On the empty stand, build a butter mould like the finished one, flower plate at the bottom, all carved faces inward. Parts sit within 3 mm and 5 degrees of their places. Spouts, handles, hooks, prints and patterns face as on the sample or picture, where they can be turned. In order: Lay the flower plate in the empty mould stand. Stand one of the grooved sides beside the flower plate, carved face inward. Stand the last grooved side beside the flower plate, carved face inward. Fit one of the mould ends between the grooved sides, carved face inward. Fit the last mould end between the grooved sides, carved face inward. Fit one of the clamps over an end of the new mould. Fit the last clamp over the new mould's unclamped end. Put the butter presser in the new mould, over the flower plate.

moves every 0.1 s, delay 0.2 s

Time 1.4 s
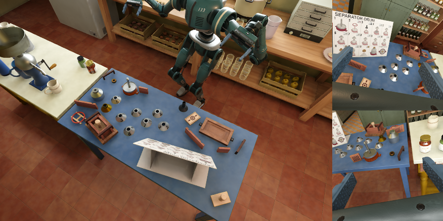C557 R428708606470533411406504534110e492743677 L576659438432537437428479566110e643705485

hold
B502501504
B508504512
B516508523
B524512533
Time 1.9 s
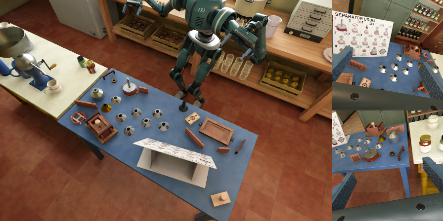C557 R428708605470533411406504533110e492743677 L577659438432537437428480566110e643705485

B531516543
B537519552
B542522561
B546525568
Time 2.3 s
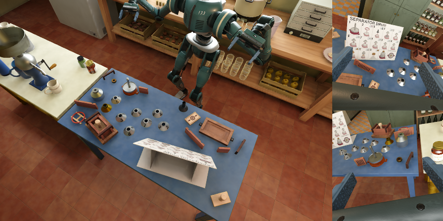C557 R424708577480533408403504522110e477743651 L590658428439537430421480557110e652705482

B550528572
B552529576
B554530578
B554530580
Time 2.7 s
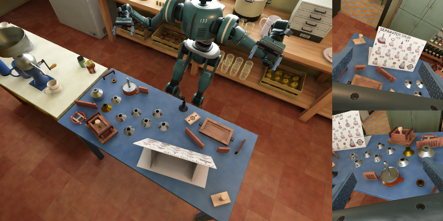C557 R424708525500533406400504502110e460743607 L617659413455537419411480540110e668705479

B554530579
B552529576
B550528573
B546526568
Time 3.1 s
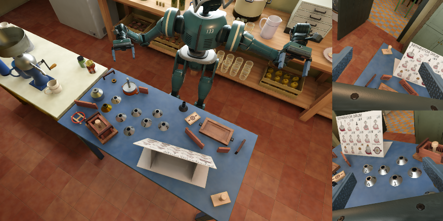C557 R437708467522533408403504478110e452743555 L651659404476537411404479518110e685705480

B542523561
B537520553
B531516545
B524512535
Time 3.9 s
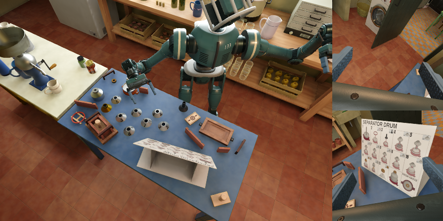C557 R472708402547533419413504451110e459743497 L695659404502537407403479489110e703705486

hold
hold
hold
hold
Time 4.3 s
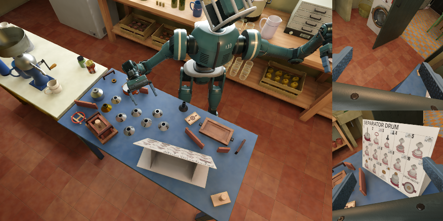C557 R471708402548533419413504451110e459743497 L695659404503537407403480489110e703705486

hold
R502502496502501500460 L501512493502502498472
R505503492505503499460 L502525486505504496500
R508505487509504498460 L501538479508505494500
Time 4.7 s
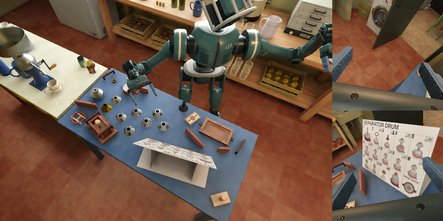C557 R472708401547534419413504451110e459743497 L695660403502538408402481490110e703706486

R508506484511505498460 L498546477510507492500
R508507483511507498460 L491551478511508492500
R509507483511507498460 L486551480511509492500
R509507484512507499462 L480550484510509492500
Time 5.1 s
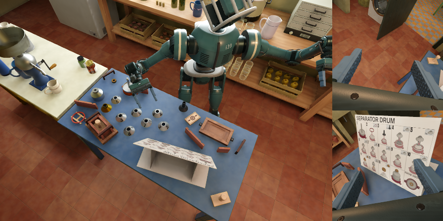C557 R475710396543543421410512458078e454739495 L694676395499549413400491496082e702709486

R507507485512508499500 L475549487510510493500
R506507486511509499500 L470548491510510494500
R506507486510509498500 L467545494509510494500
R505506487510509498500 L463543497508510494500
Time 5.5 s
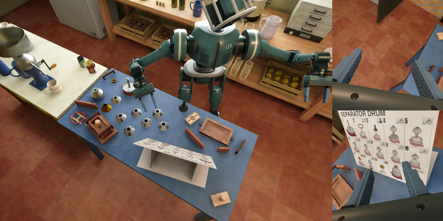C557 R478714389535556425406520471042e447729490 L685698388493562422400502510082e702712487

R504506488510509499500 L461540499508510495500
R504506489510509500500 L458538501508509496500
R503506490510510499500e496482481 L458534503507509496500
R501504492508509499500e500490481 L464528504505507497500
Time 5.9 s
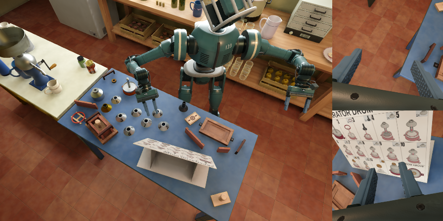C557 R481717383525568431404525490036e441716481 L666718387488573433404508526082e703706487

R501503494506507500500e501496485 L472521505504505498500e502486491
R501503495505506500500e502498486 L476518504504505499500e496517486
R502504494506507500500 L470520504504506499500
R502505493507509500500 L461525506505507498500
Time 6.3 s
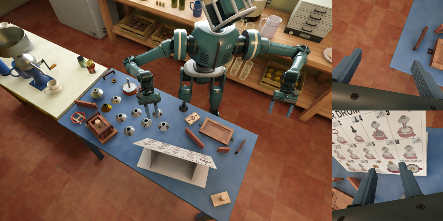C557 R481718380518574435403526503036e441713476 L653728389485577439407510535082e704698484

R501504492508510500500 L454527508505508498500
R500504493508511500500 L451527509505508498500
R500504494508512501500 L452526510505507498500
R500503495507512502500 L451524511504508498500e477526473
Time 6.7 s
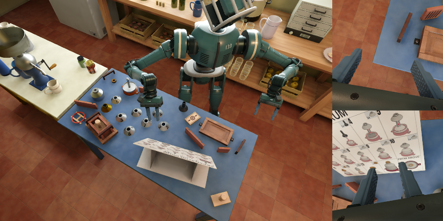C557 R481720377508582443405524521036e445714464 L633740393481583447412510547082e696718470

R499502495507512502500 L451524512504508499500
R499503496507512501500 L451523512504507499500
R498503496506512502500 L450522512505507499500
R497501496505512502500e506492485 L450521513504507499500
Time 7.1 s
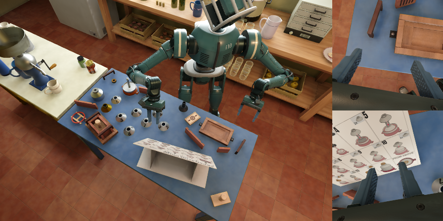C557 R481721375498587450410519538036e449714457 L614749397478586454418509557082e688727462

R497500497505512502500e503487487 L450520513504507500500
R497500498505513503500e503487488 L450520514504507500500
R497500498505513503500e505488487 L449519514504507500500
R497500499505512503500e504486488 L450518514503507500500
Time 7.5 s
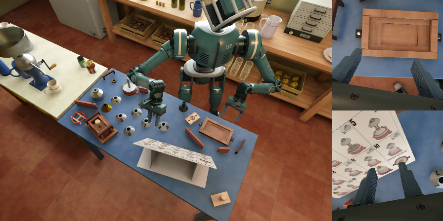C557 R480722373486590459418513555036e452711450 L592758403474589462425506565082e673738452

R497499500504512504500e503486490 L449518515503506500500
R496498500503512504500e504486490 L449517515503506500500
R497499500503510503500e503487492 L449516515503506500500
R497499500502508502500 L450516515503506501500e463504491
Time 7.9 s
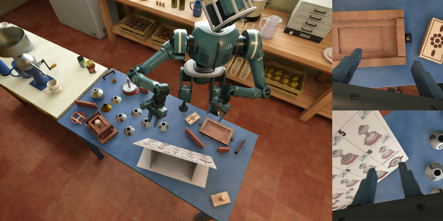C557 R479721373474591469429504570036e453706445 L570766410472591468431504573082e655745446

R498499500501505502500 L456514513502506501500e468501492
L466510510502504501500e474501495
L478506507502502501500
hold
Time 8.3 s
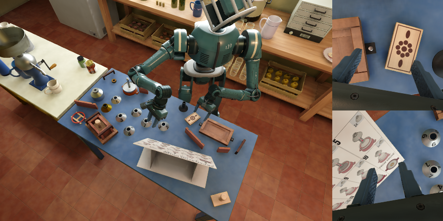C557 R478721373468591474437500578036e454702443 L550772416469592474438501578082e639747442

L498500501500501500500
hold
hold
L492503499500501500500
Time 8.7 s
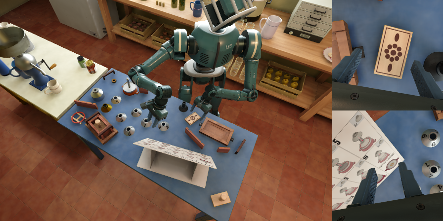C557 R478721373468591474437500577036e455702442 L546773417468592476439500579082e634748442

L485507499
L487515500499501500500
L494522500
L498521500
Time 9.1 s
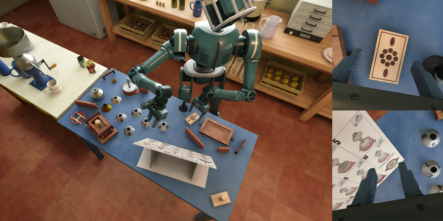C557 R478721373468591474437500577036e455702442 L542775417468592476440500580082e632748441

L500515500
L500507500
hold
hold
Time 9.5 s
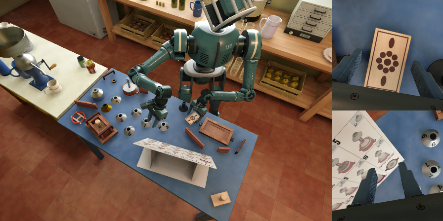C557 R478721373468591474437500577036e455702442 L541783417468592475440501580082e632749444

L500500500501500501469
hold
L500500500500500500500
hold
hold
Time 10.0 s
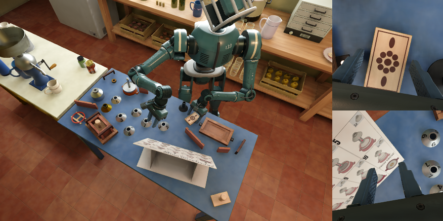C557 R478721373468591474437500577036e455702442 L541783417467591476440500580067e632749444

hold
hold
L500500500500500500493
L500500500500500500504
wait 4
L501487499500502500500
L504474497500504500500
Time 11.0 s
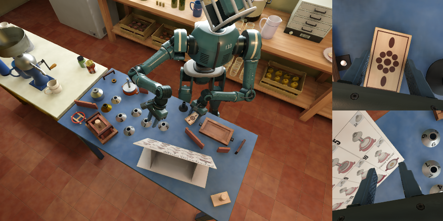C557 R478721373468591474437500577036e455702442 L541783417468591476440500580058e632749444

L510469492500509500500
L517471488500515499500
L521477486500518499500
L521486486500519499500
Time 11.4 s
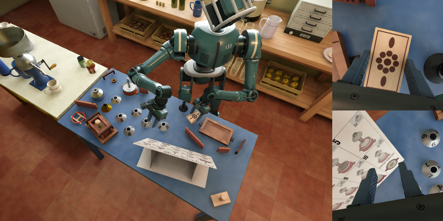C557 R478721373468591474437500577036e455702442 L545771414465592480452501588058e636744438

L521493486499519500500
L521496485499519500500
L521498486500518500500
L521499486500518499500e516491498
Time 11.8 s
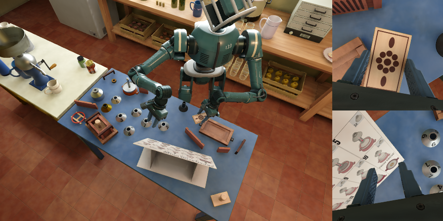C557 R478721373468591474437500577036e455702442 L554767408462592490479502598058e646738434

L522500486499519499500
L522500485499519499500
L522499486500519500500
L522500486500519500500
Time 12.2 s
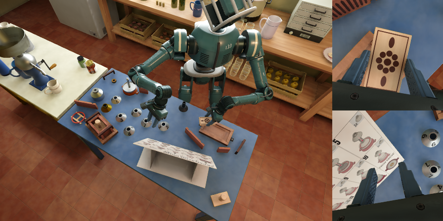C557 R478721373468591474437500577036e455702442 L562767402461592498503503600058e651735434

L522500486499519500500
L522501486499518500500
L523506486499518500500
L521512486499518500500
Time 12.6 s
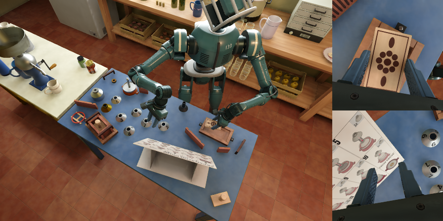C557 R478721373468591474437500577036e455702443 L572767396462592508530504595058e655730432

L515518490499513499500
L509521494499508499500
L504514498
L501505500
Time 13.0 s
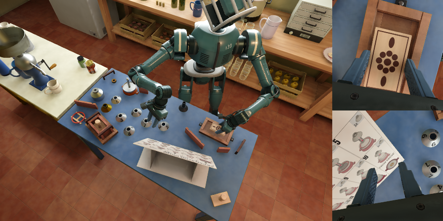C557 R478721373468591474437500577036e455702442 L580773391466593515550504586058e657728431

hold
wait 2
L499501500
L498503501
L498504502
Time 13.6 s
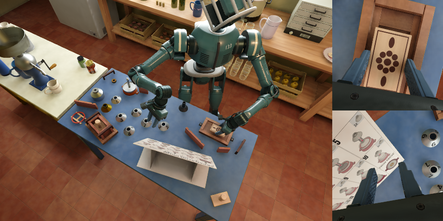C557 R478721373468591474437500577036e455702442 L580776391466593516552505585058e657729432

L498504502
L498503502
L498504503
L498504502
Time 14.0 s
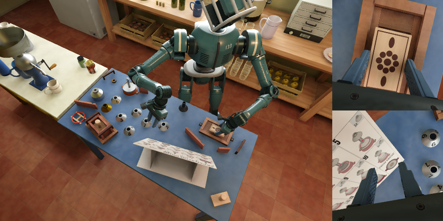C557 R478721373468591474437500577036e455702442 L579778392466593515552505585058e656730432

L498504501
L499503501
L499503501
L500502501
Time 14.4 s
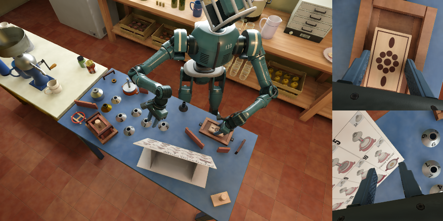C557 R478721373468591474437500577036e455702442 L579779392466593515552505585058e656730432

L500501502
L500501501501500500500
L500502500502500500500
L500502499503500500500
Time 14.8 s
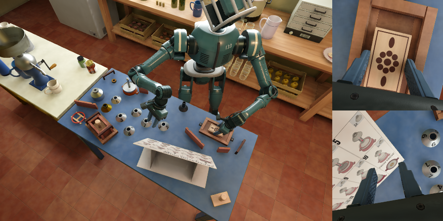C557 R478721373468591474437500577036e455702442 L578780393466593516552505585058e656731433

L500502499504500501500
L500502500
L500502500
hold
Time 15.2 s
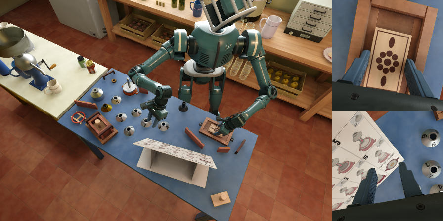C557 R478721373468591474437500577036e455702442 L578781393465592520552501586058e654731432

hold
L500502500500500500510
L500502500500500500506
hold
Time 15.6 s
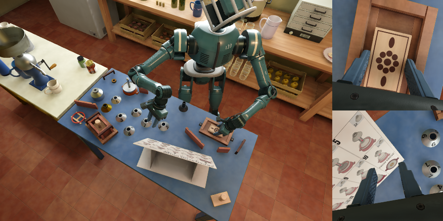C557 R478721373468591474437500577036e455702442 L578781393466592520552501586061e654731432

hold
R496496502e496493503 L500496500
R489488506500502499500e490483508 L499489500
R477485514500505499500e483476517 L500479500500499500473
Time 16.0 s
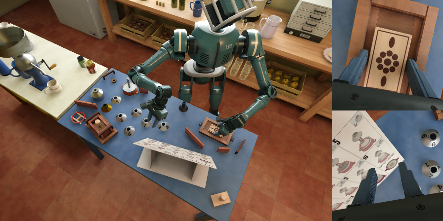C557 R478721373468591474437500577036e455702442 L578781393466592520552501586064e654731432

R463491522500508499500e477476529 L502470499
R454498527501510499500e474482539 L506465498500497499500
R451500528501510499500 L509463497500496499500
R452500528501510499500 L513464496500494499500
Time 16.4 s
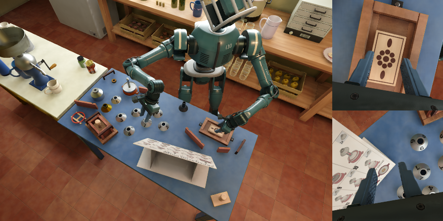C557 R463717382467592478445500584036e445692455 L580769392466592519550501587037e656727430

R452500528501510499500 L517465495500492499500
R452500528501511500500 L520469495500490498500
R452500528500511500500 L523471493500489498500
R452500528500510500500 L526474493500488498500
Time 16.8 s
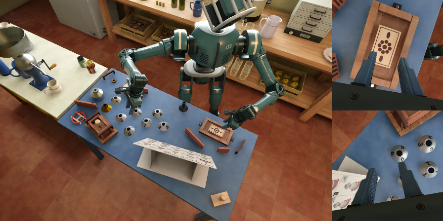C557 R442717394465592485459499591036e439690470 L587754390466593515539500592037e662721430

R452500528500510500500 L528478493499487498500
R452500528500510500500 L528483493499487499500
R452500528501510501500 L528487492500487499500
R452500527501510501500 L528490492500487499500e514496510
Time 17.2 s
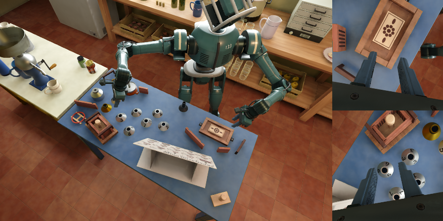C557 R421717406464593490473500596036e436688483 L598745387466594507521500598037e670716432

R452501528500511501500 L528493492500487499500
R452503528500511501500 L528496492499487500500
R453506528500510502500 L528498492499487500500
R454510527500510502500 L528499493500487500500
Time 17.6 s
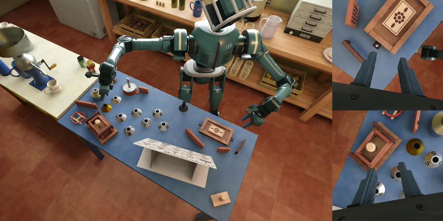C557 R403717416462592496487499599036e436686490 L609742384466594501504500600037e675714436

R454515527500510502500 L528499493500486500500
R455519526500509502500 L528500492499486500500
R457523525500509502500 L528500492499487501500
R460527523500509502500 L528500492500487501500
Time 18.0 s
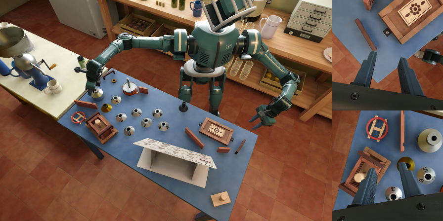C557 R383722428460592502502499600036e436684495 L621741380466594494483501599037e682713441

R462532522500508502500 L529500492500487501500
R465537519499507502500 L529500492499487501500
R470542517499506502500 L528499493499487502500
R476546513500505501500 L527501493499487502500
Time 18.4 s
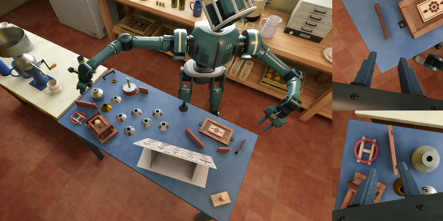C557 R364737439458590507516499599036e436685493 L635741376466593485462501593037e688711448

R482549510500504501500 L526505493499487502500
R488544506500503501500 L521508494500490502500
R494535503 L513510496500494501500
R498523501 L506510498
